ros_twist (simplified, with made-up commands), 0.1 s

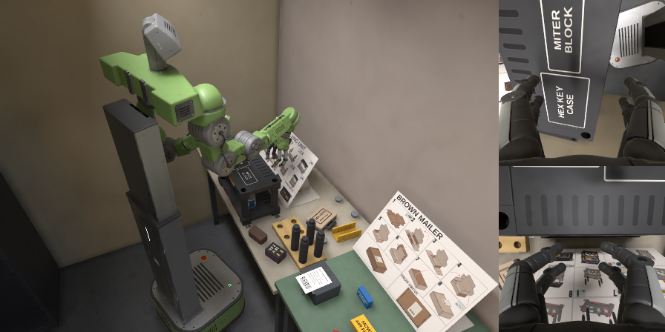R 513 -106 951, -29 12 -95, 31 95 3, 54, tips 19 -35 146, 18 35 146, -18 35 146, -18 -35 146. L 330 5 975, 16 -3 -99, -94 28 -16, 126, tips 19 72 147, 18 -72 147, -18 -72 147, -18 72 147. Base. Camera -490 -1077 2022, 51 60 -62, 74 -67 -3

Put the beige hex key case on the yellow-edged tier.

right_twist: {linear: {x: -0.016, y: -0.215, z: -0.033}, angular: {x: -0.01, y: -0.24, z: 0.22}}
right_gripper: {position: 0.063}
right_thumb: {thumb_x: 0.000, thumb_y: -0.044, thumb_z: 0.000}
right_index: {index_x: 0.000, index_y: 0.054, index_z: 0.002}
right_middle: {middle_x: 0.000, middle_y: 0.043, middle_z: 0.000}
right_ring: {ring_x: 0.000, ring_y: -0.043, ring_z: 0.000}
left_twist: {linear: {x: 0.132, y: 0.188, z: 0.032}, angular: {x: -0.05, y: 0.13, z: 0.70}}
left_gripper: {position: 0.126}
left_thumb: {thumb_x: 0.000, thumb_y: 0.000, thumb_z: 0.000}
left_index: {index_x: 0.000, index_y: 0.000, index_z: 0.000}
left_middle: {middle_x: 0.000, middle_y: 0.000, middle_z: 0.000}
left_ring: {ring_x: 0.000, ring_y: 0.000, ring_z: 0.000}
cmd_vel: {linear: {x: 0.000, y: 0.000}, angular: {z: 0.00}}
